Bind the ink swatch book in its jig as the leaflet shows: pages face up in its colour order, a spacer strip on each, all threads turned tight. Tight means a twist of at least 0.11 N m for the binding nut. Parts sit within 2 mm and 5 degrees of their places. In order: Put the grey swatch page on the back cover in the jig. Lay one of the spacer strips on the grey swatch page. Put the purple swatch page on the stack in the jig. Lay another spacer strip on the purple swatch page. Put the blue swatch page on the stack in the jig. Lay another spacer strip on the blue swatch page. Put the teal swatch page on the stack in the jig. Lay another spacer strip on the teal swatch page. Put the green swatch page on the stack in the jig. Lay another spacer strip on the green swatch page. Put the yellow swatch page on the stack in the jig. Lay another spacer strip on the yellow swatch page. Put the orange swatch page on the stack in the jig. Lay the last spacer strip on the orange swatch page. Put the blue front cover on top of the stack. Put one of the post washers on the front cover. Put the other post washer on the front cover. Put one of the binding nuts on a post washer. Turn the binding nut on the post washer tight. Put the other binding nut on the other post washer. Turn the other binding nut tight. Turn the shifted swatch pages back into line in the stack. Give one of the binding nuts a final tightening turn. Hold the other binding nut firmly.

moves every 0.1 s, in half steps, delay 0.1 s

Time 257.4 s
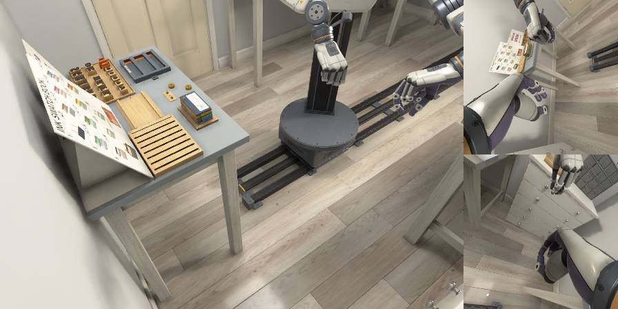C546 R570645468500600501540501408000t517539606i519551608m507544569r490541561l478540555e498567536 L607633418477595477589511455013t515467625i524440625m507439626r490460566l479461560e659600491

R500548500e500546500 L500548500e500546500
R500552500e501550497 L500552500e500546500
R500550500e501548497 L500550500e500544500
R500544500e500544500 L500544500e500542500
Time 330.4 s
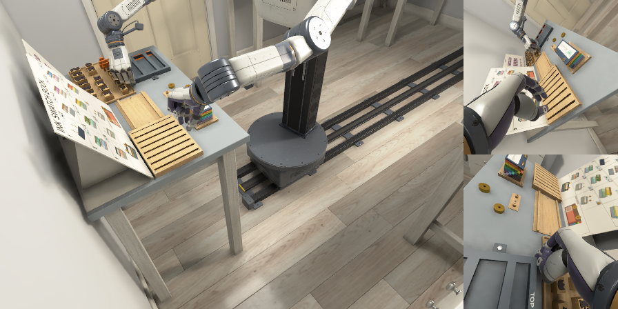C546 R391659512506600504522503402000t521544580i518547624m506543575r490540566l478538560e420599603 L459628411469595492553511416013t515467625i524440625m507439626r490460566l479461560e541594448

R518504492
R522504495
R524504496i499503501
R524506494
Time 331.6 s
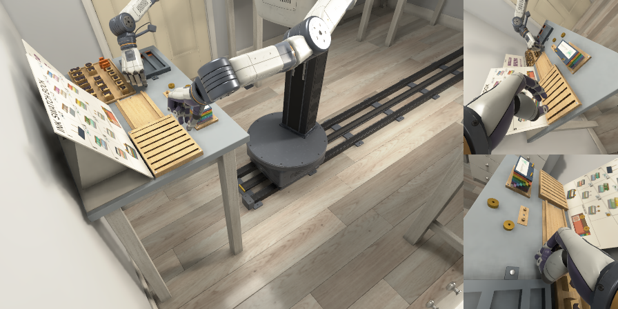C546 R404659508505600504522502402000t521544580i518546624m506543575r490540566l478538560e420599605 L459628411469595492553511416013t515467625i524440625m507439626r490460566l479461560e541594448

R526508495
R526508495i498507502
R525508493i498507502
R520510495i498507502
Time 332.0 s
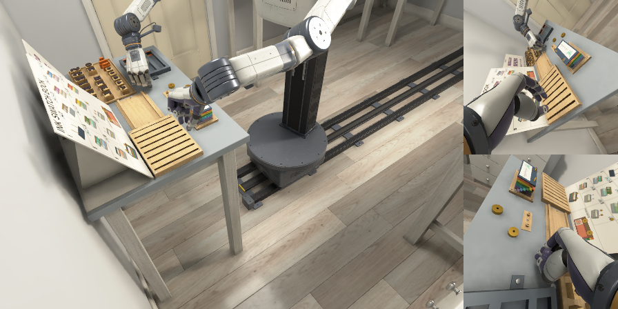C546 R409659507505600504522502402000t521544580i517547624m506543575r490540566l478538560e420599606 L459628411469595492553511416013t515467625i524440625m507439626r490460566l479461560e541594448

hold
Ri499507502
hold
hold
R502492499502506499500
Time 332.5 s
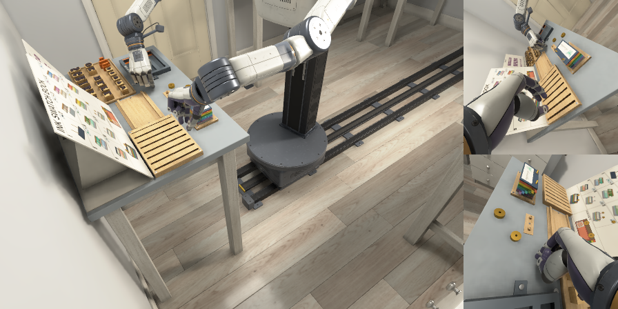C546 R410659507505600503522502402000t521544580i517547624m506543575r490540566l478538560e420599606 L459628411469595492553511416013t515467625i524440625m507439626r490460566l479461560e541594448

R503484501502514499500i498507502
R503480501501532502500i499504501
R503482503500548504500i500497499
R505480502498556505500i501495499
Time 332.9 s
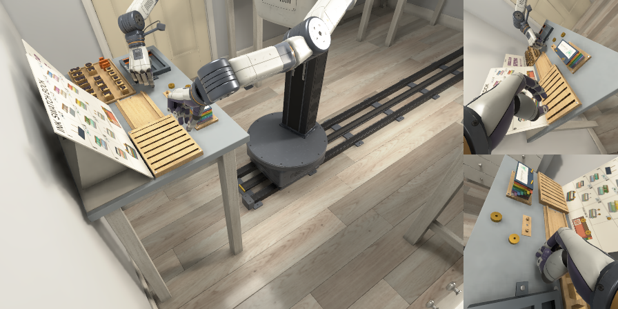C546 R411657507505600504507503400000t521544580i516553626m506543575r490540566l478538560e420596609 L459628411469595492553511416013t515467625i524440625m507439626r490460566l479461560e541594448

R506482499498558505500
R506484499500558504500
R506484499500558504500
R504484500500558504500i500501500
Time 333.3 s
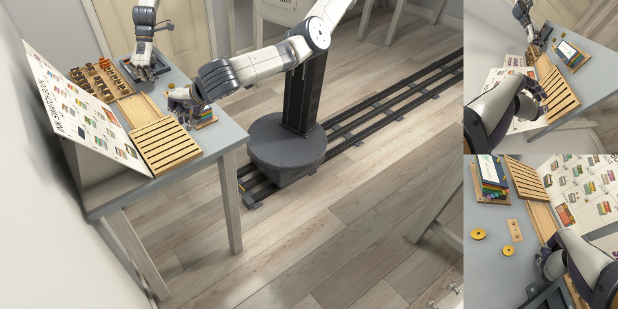C546 R412653507503600501467502406000t521544580i517547624m506543575r490540566l478538560e420594612 L459628411469595492553511416013t515467625i524440625m507439626r490460566l479461560e541594448

R504484498499556503500e497498484
R502490499499536503500
hold
R500502500500502500500i499502501
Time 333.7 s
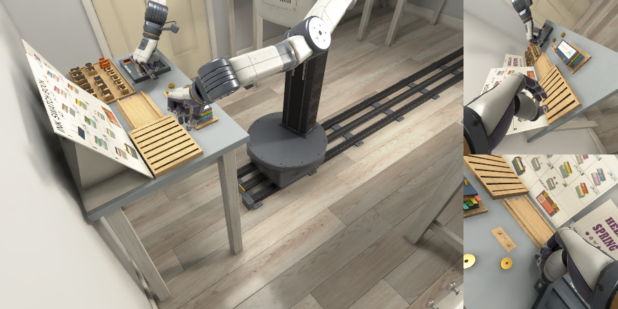C546 R413650507501600500439500420000t521544580i518546624m506543575r490540566l478538560e420594610 L459628411469595492553511416013t515467625i524440625m507439626r490460566l479461560e541594448

hold
R500500500
R498498501500496500500
R487498506490480498500
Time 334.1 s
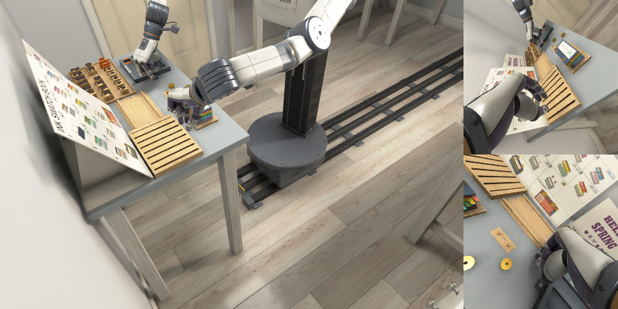C546 R413650507501600500439500421000t521544580i517548624m506543575r490540566l478538560e420594609 L459628411469595492553511416013t515467625i524440625m507439626r490460566l479461560e541594448

R473496512480460496500
R465496520476450496500
R466494518474448496500
R467496515474452496500
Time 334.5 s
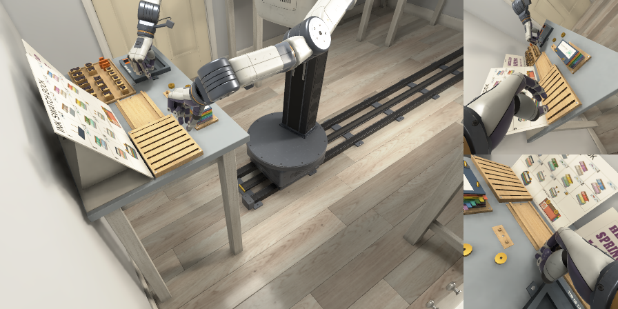C546 R408650509505599489463491408000t521544580i517548625m506543575r490540566l478538560e422593619 L459628411469595492553511416013t515467625i524440625m507439626r490460566l479461560e541594448

R466494511474456496500
R466496513477456497500
R466496513477452497500e508548494
R466496513474450496500e505552478
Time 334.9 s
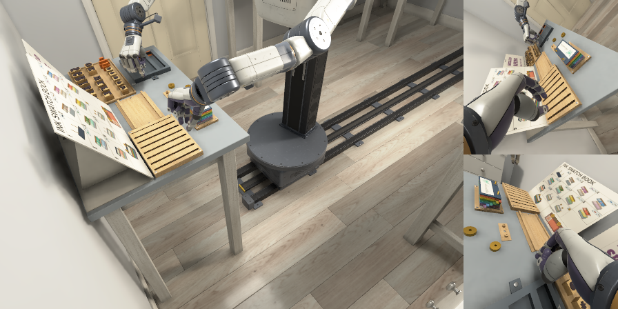C546 R401649511513596476493476403000t521544580i517548625m506543575r490540566l478538560e423598621 L459628411469595492553511416013t515467625i524440625m507439626r490460566l479461560e541594448

R465496514472448495500
R464498512472448497500
R462504513474446496500
R462512513479456497500
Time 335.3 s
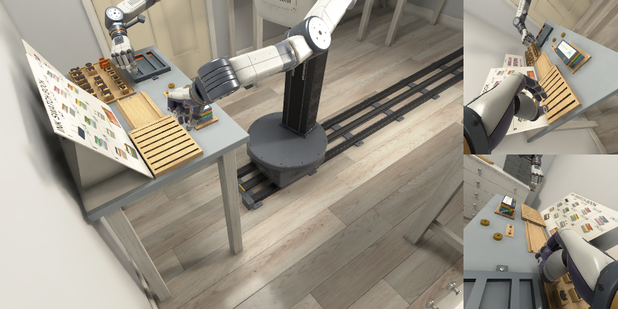C546 R395648513525591466522460411000t521544580i517548625m506543575r490540566l478538560e423605615 L459628411469595492553511416013t515467625i524440625m507439626r490460566l479461560e541594448

R467526509488474497500
R476530506496490500500
hold
R496504502
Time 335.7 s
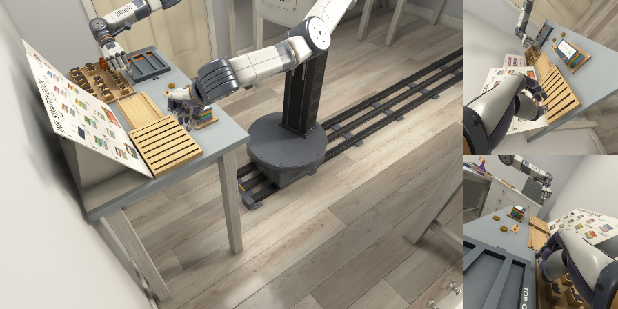C546 R389652515534586462538450422000t521544580i517548625m506543575r490540566l478538560e423610598 L459628411469595492553511416013t515467625i524440625m507439626r490460566l479461560e541594448

hold
hold
R500510500
R500520500
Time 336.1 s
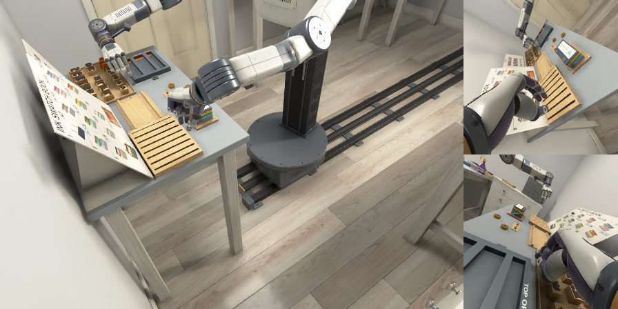C546 R389652515534586462539451422000t521544580i517548625m506543575r490540566l478538560e423610598 L459628411469595492553511416013t515467625i524440625m507439626r490460566l479461560e541594448

R502524499
R501522497500498500500
R499520498
R500516500
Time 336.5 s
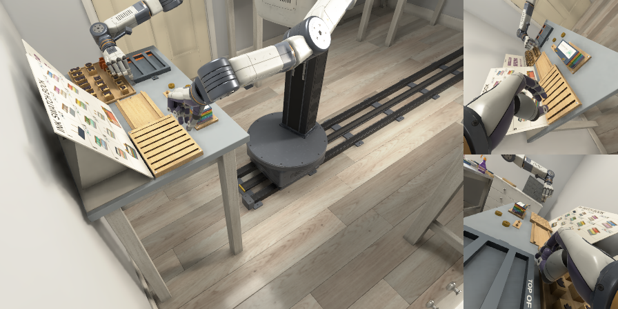C546 R389657515534586463539451422000t521544580i517548625m506543575r490540566l478538560e424612595 L459628411469595492553511416013t515467625i524440625m507439626r490460566l479461560e541594448

R500512500
R500510500
hold
hold
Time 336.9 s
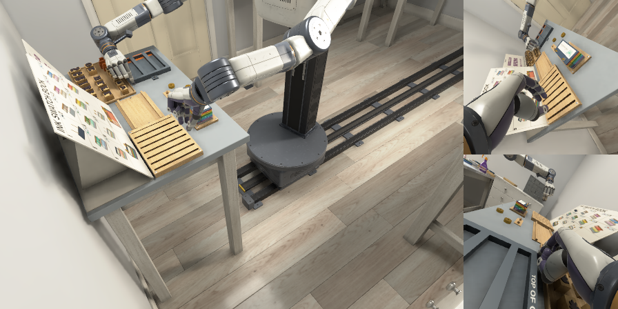C546 R389659515534586463539451422000t521544580i517548625m506543575r490540566l478538560e424612594 L459628411469595492553511416013t515467625i524440625m507439626r490460566l479461560e541594448

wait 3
R500502500
hold
R503500497
R506500493
R507502490
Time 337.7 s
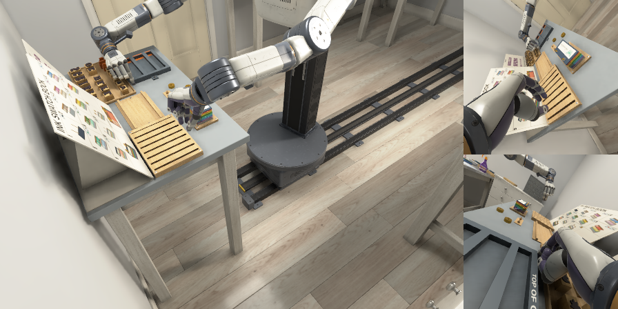C546 R389659514534586463539451422000t521544580i517548625m506543575r490540566l478538560e424613594 L459628411469595492553511416013t515467625i524440625m507439626r490460566l479461560e541594448

R506500489
R509500487
R514500487
R517500490
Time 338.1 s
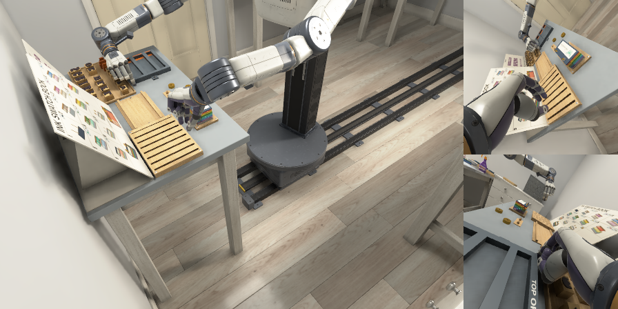C546 R391660512534586463539451422000t521544580i517548625m506543575r490540566l478538560e424613594 L459628411469595492553511416013t515467625i524440625m507439626r490460566l479461560e541594448

R519498494
R522500495
R526502495
R526504495
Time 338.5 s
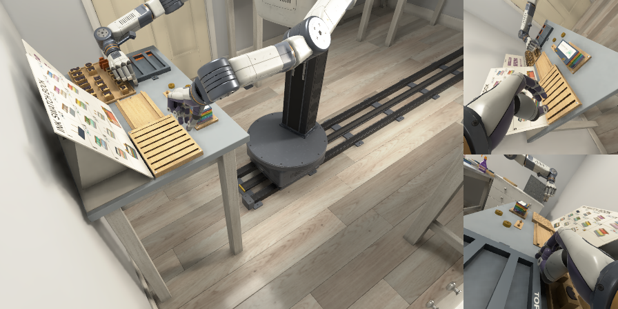C546 R394659511534586463539451422000t521545580i517548625m506543575r490540566l478538560e425614598 L459628411469595492553511416013t515467625i524440625m507439626r490460566l479461560e541594448

R524502494
R522500495t500499501
R524500494
R522498495
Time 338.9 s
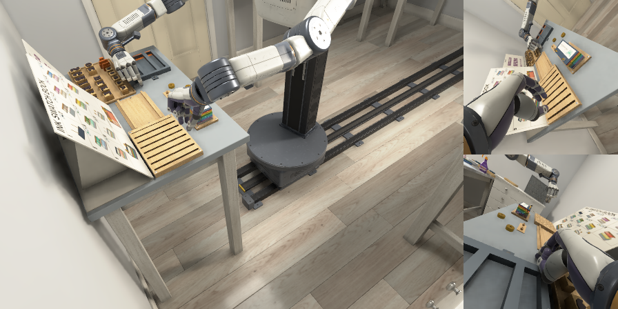C546 R399659510534587463539451422000t521544580i517548625m506543575r490540566l478538560e425615602 L459628411469595492553511416013t515467625i524440625m507439626r490460566l479461560e541594448

R524498494
R522498495
R522500495
R522500495
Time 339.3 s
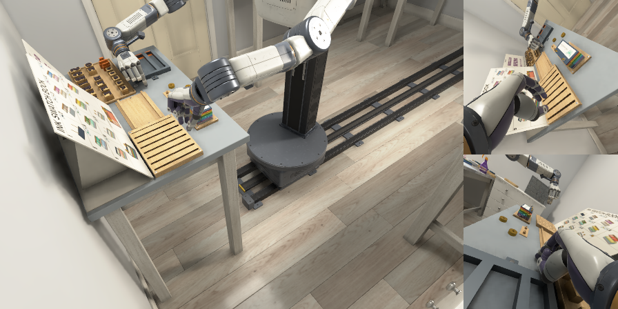C546 R404658508534586463539451422000t521544581i517548625m506543575r490540566l478538560e426616605 L459628411469595492553511416013t515467625i524440625m507439626r490460566l479461560e541594448

R524500494
R524498494
R524498494
R517500494
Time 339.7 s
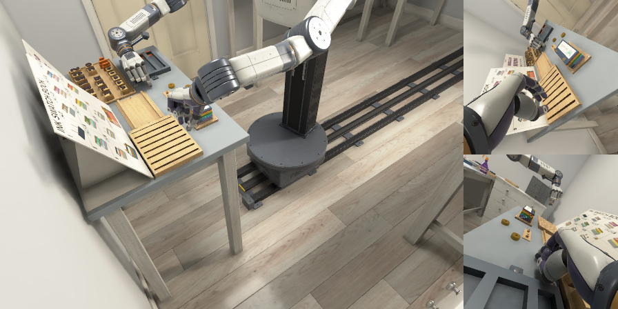C546 R409658507534586463539451422000t521544581i517548625m506543575r490540566l478538560e426616607 L459628411469595492553511416013t515467625i524440625m507439626r490460566l479461560e541594448

hold
hold
hold
R485494505
R467488510
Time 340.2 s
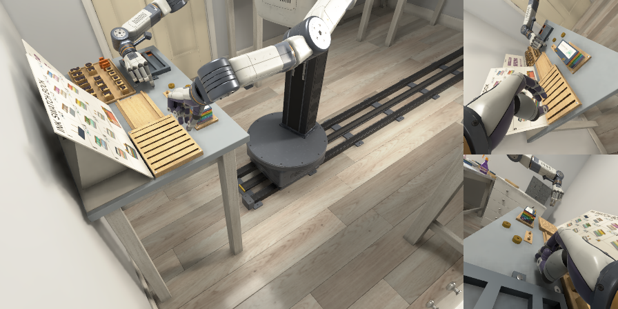C546 R410658507534586463539451422000t521544581i517548625m506543575r490540566l478538560e426616607 L459628411469595492553511416013t515467625i524440625m507439626r490460566l479461560e541594448

R454490514499502498500
R453498513
R451500513
R451500513
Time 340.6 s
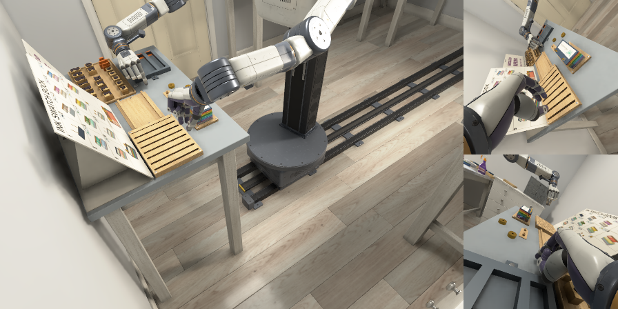C546 R401657509535586462538450422000t521544581i517548625m506543575r490540566l478538560e425615603 L459628411469595492553511416013t515467625i524440625m507439626r490460566l479461560e541594448

R457502511
R465506509
R476510506
R486512504
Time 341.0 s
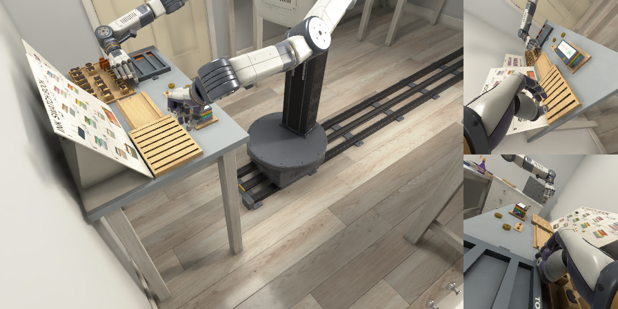C546 R393657511535586462538450422000t521544581i517548625m506543575r490540566l478538560e425614596 L459628411469595492553511416013t515467625i524440625m507439626r490460566l479461560e541594448

R496510500
R498508501
hold
hold
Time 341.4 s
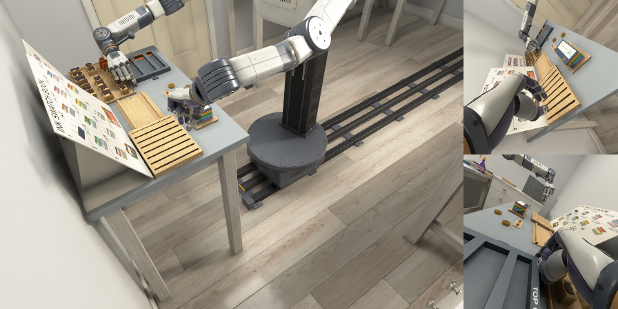C546 R392659512535586462538450422000t521544580i517548625m506543575r490540566l478538560e425615595 L459628411469595492553511416013t515467625i524440625m507439626r490460566l479461560e541594448

hold
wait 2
R501502497510490507500
R502500495516482510500
R502500495513486509500t500499500
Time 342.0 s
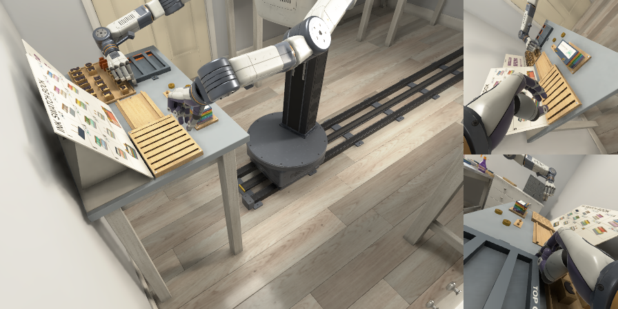C546 R392659512533588467543455422000t521544580i517548625m506543575r490540566l478538560e424612591 L459628411469595492553511416013t515467625i524440625m507439626r490460566l479461560e541594448

hold
hold
hold
R500502500
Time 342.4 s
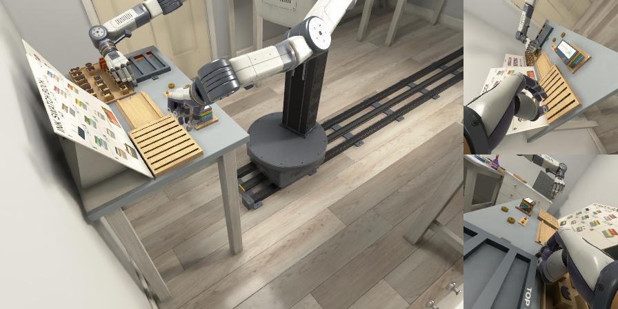C546 R392659512532591472548459422000t521544580i517548625m506543575r490540566l478538560e424612590 L459628411469595492553511416013t515467625i524440625m507439626r490460566l479461560e541594448

hold
hold
hold
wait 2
R504502498
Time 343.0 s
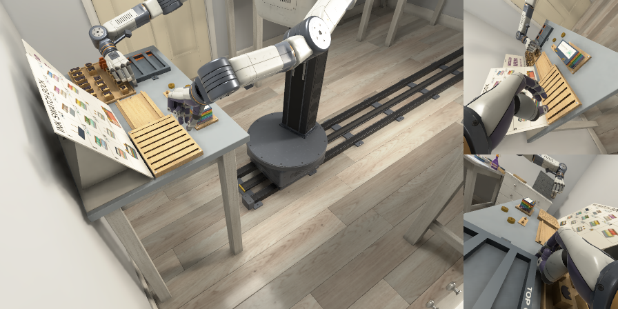C546 R392659512532590472547459422000t521544580i517548625m506543575r490540566l478538560e424612590 L459628411469595492553511416013t515467625i524440625m507439626r490460566l479461560e541594448

R506502495
R511502495
R515502493
R517502494
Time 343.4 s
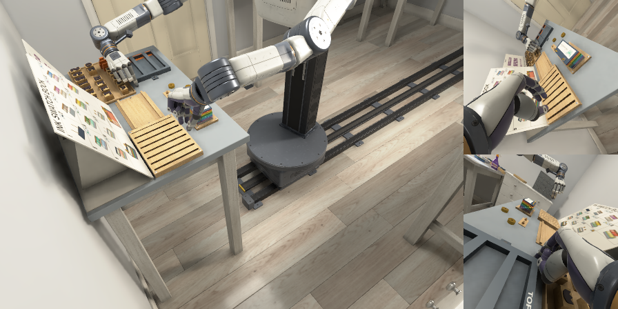C546 R394659511532591472548459422000t521544580i517548624m506543575r490540566l478538560e424612592 L459628411469595492553511416013t515467625i524440625m507439626r490460566l479461560e541594448

R519502494t500501500e496500515
R521504493t501501500
R520504491
R518504492
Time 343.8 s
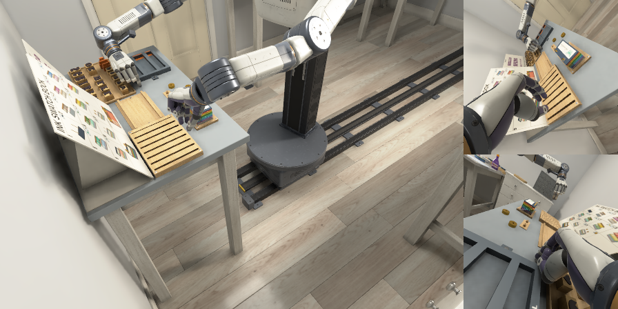C546 R398660509532591473548459422000t521545580i517548624m506543575r490540566l478538560e424612595 L459628411469595492553511416013t515467625i524440625m507439626r490460566l479461560e541594448

R515502495
R510500498
hold
hold
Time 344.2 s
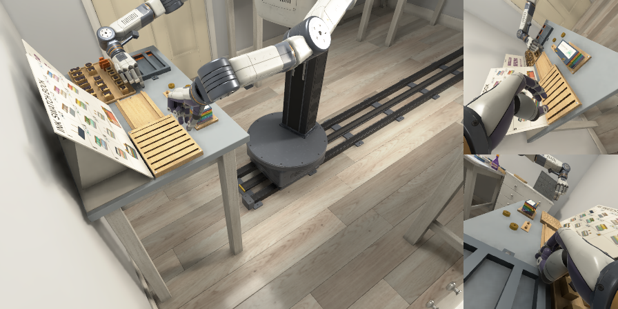C546 R400660508532591472548459422000t521545580i517548624m506543575r490540566l478538560e424613596 L459628411469595492553511416013t515467625i524440625m507439626r490460566l479461560e541594448

hold
R504482498500506500500
R507464501498516501500
R506460504495532504500
R508470507494548505500
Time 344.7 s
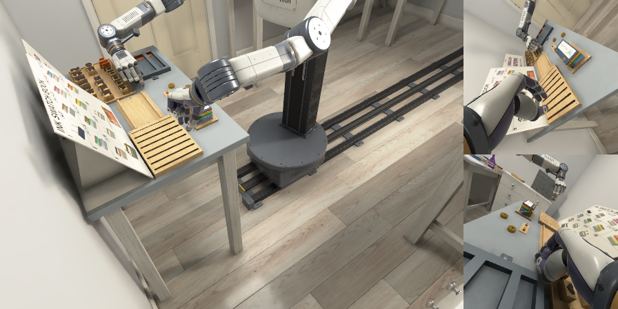C546 R400655508529591470542459419000t521545580i517548625m506543575r490540566l478538560e424612605 L459628411469595492553511416013t515467625i524440625m507439626r490460566l479461560e541594448

R505478506494556505500e512480604
R505482506492556506500
R502488505493556508500
R502492504494554505500
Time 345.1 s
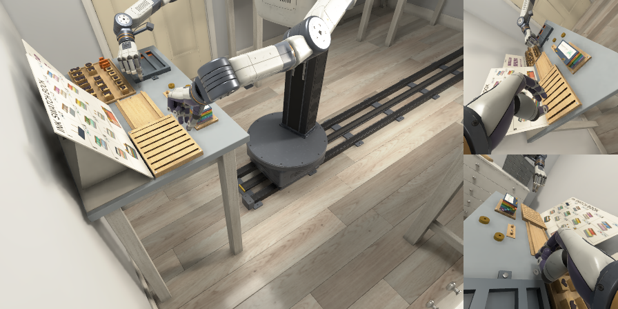C546 R401651509512590458511457411000t521545580i517548625m506543575r490540566l478538560e426607624 L459628411469595492553511416013t515467625i524440625m507439626r490460566l479461560e541594448

R501494502494540505500
R500498500495524502500
R498502501496516502500
R498502501499514503500
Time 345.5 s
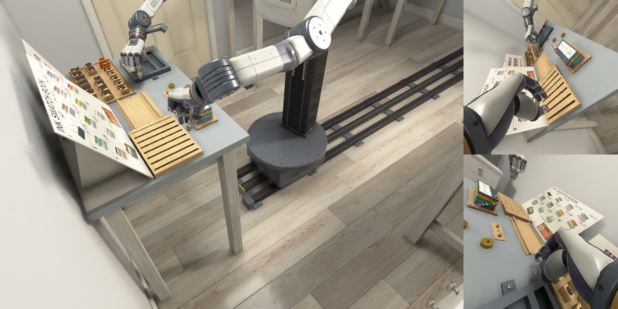C546 R400650509498588453490453412000t521545580i517548625m506543575r490540566l478538560e427602629 L459628411469595492553511416013t515467625i524440625m507439626r490460566l479461560e541594448

R499500503499514503500
R501500502498514501500
R503502501498514501500
R502502499498514501500e504510505
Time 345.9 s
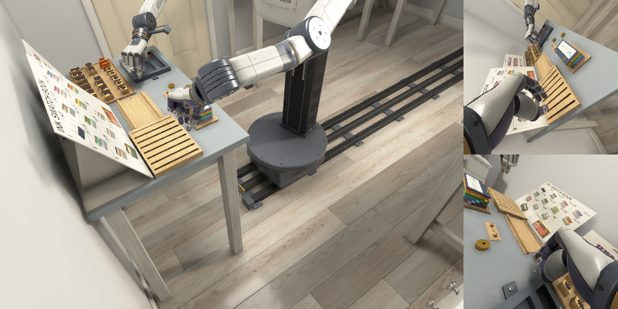C546 R400650510492588453482452414000t521545580i517548625m506543575r490540566l478538560e426599630 L459628411469595492553511416013t515467625i524440625m507439626r490460566l479461560e541594448

R502502499498518501500
R500502500496522502500
R496504502497526503500
R495502502495528504500
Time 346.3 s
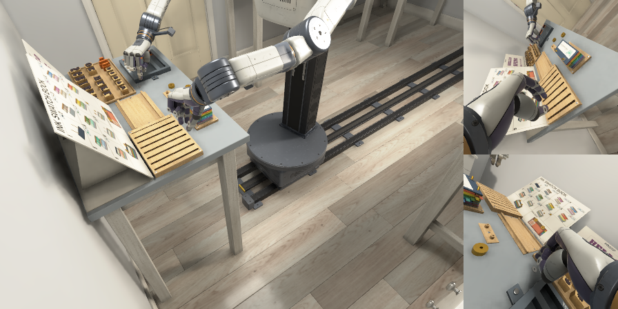C546 R400651510485587453471451418000t521545580i517548625m506543575r490540566l478538560e430608632 L459628411469595492553511416013t515467625i524440625m507439626r490460566l479461560e541594448

R496506502495536504500
R496510502494546507500
R494512501494554507500
R494512501493558508500e549598458
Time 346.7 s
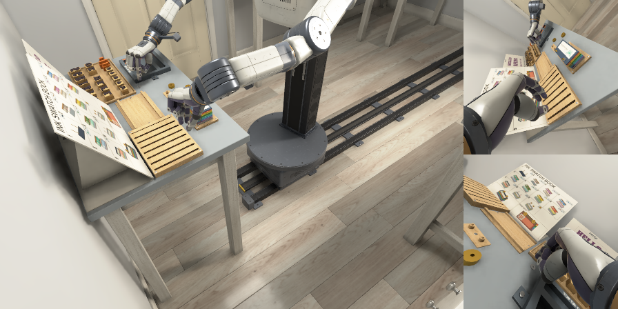C546 R399652510470585456452447430000t521545580i517548625m506543575r490540566l478538560e438626630 L459628411469595492553511416013t515467625i524440625m507439626r490460566l479461560e541594448

R496516500494554507500
R497522499494548507500
R497528499498534505500
R501528497499516503500
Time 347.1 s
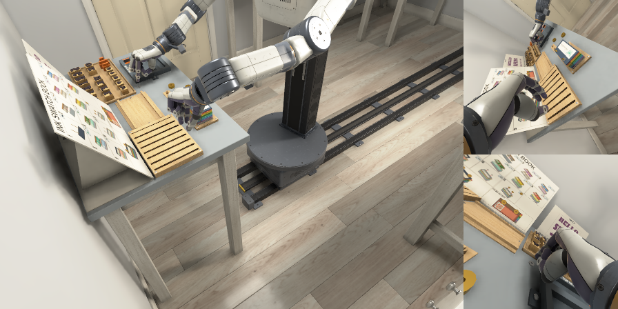C546 R397656511452581466433442454000t521545580i517548625m506543575r490540566l478538560e447641621 L459628411469595492553511416013t515467625i524440625m507439626r490460566l479461560e541594448

R501522497
R502518499
hold
hold
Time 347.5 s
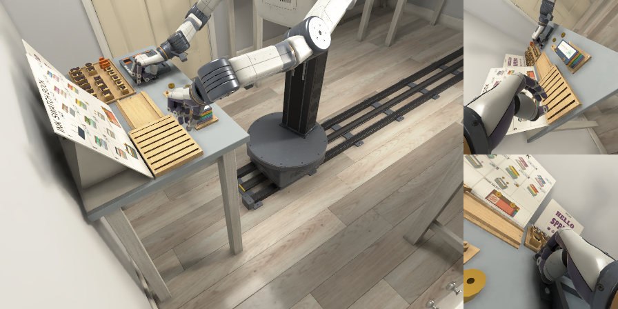C546 R397660511451581468432441457000t521545580i517548625m506543575r490540566l478538560e449643620 L459628411469595492553511416013t515467625i524440625m507439626r490460566l479461560e541594448

hold
R499502498
Ri500499500
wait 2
R502502499
R506502499
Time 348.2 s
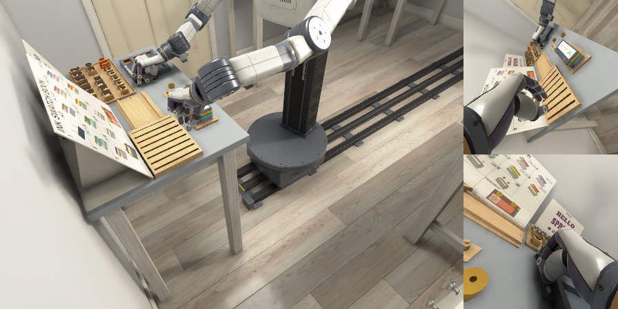C546 R397660511451581468432441457000t521545580i517548625m506543575r490540566l478538560e449643620 L459628411469595492553511416013t515467625i524440625m507439626r490460566l479461560e541594448

R514502496
R520502495
R522502495
R520502495
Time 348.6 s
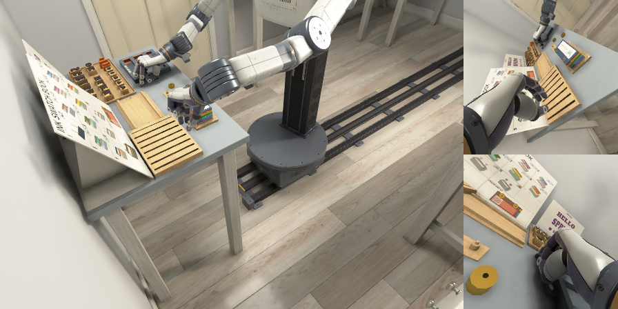C546 R400660510451581468432441457000t521545580i517548625m506543575r490540566l478538560e450644619 L459628411469595492553511416013t515467625i524440625m507439626r490460566l479461560e541594448

R520502495
R520502495
R520502495
R519502494
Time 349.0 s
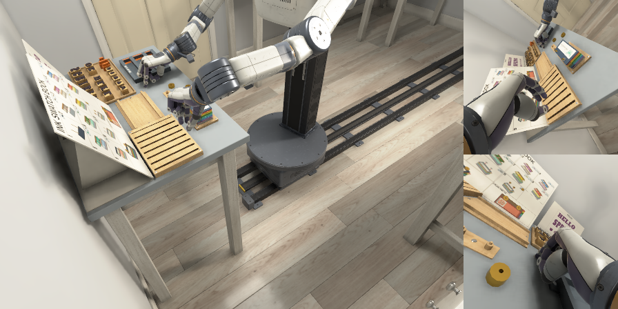C546 R404660509451581468432441457000t521545580i517548625m506543575r490540566l478538560e452646618 L459628411469595492553511416013t515467625i524440625m507439626r490460566l479461560e541594448

R522502495
R522502495e502504495
R522502495
R519500494
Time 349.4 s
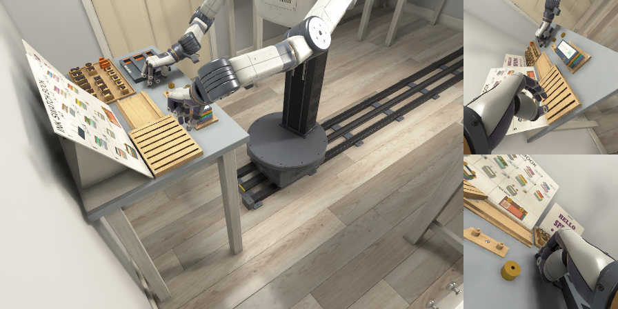C546 R408660508451581468432441457000t521545580i517548625m506543575r490540566l478538560e453647618 L459628411469595492553511416013t515467625i524440625m507439626r490460566l479461560e541594448

R520502495
R520502495
hold
R504502498i500498499
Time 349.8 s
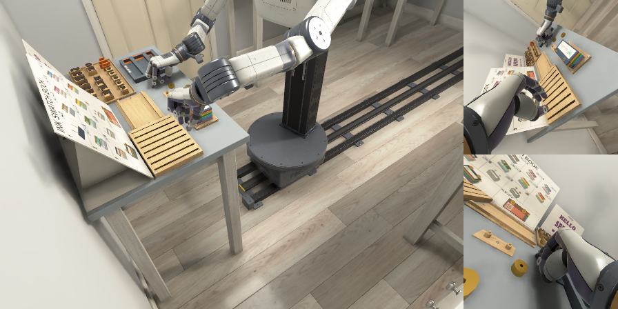C546 R412660507451581468432441457000t521545580i517548625m506543575r490540566l478538560e454649617 L459628411469595492553511416013t515467625i524440625m507439626r490460566l479461560e541594448

hold
Ri500499500
Ri500501500
hold
R502502499
R507502501i500501500
R513502505
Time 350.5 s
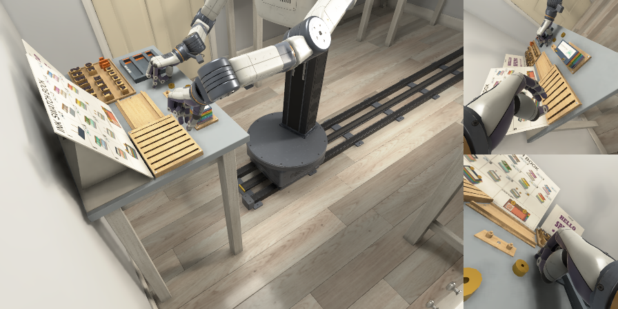C546 R413660507451581468432441457000t521544580i517547624m506543575r490540566l478538560e455649617 L459628411469595492553511416013t515467625i524440625m507439626r490460566l479461560e541594448

R516500506
R516498506502500499500i500502500
R510492502505498496500
R500484500509494491500
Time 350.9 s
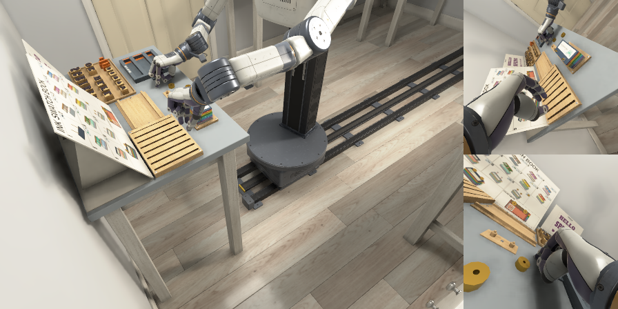C546 R416659509451581468432442456000t521544580i518547624m506543575r490540566l478538560e455649617 L459628411469595492553511416013t515467625i524440625m507439626r490460566l479461560e541594448

R492480497520484480500
R491482495528476470500i499502501
R489482494534472463500e426438483
R490484493533470461500i500501500
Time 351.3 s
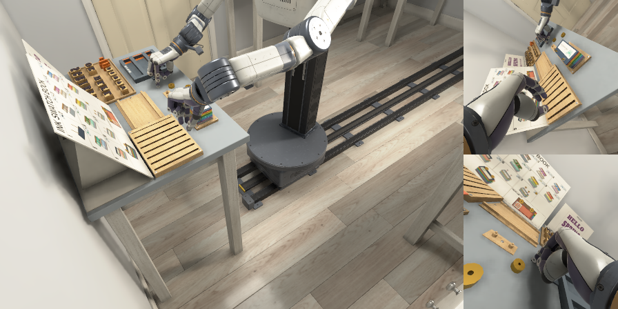C546 R415657508468592477430460440000t521544580i517548624m506543575r490540566l478538560e444640615 L459628411469595492553511416013t515467625i524440625m507439626r490460566l479461560e541594448

R490484493535470460500
R492486493532472464500
R496490495520482476500i500499500
Ri500498500
